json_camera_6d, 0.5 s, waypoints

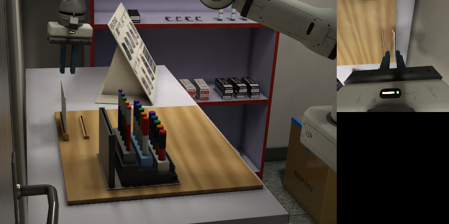R -271 -117 1474, -13 93 36, -94 0 -34, 16. Base. Camera 630, 4 -93 -36
{"arm": {"position": [-0.271, -0.117, 1.474], "rotation": [0.315, 0.379, -0.870, -0.941, 0.001, -0.340], "gripper": 0.016}, "base": [0.000, 0.000, 0.000]}

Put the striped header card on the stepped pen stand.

{"arm": {"position": [-0.283, -0.058, 1.503], "rotation": [0.245, 0.354, -0.902, -0.966, 0.011, -0.258], "gripper": 0.016}, "base": [0.000, 0.000, 0.000]}
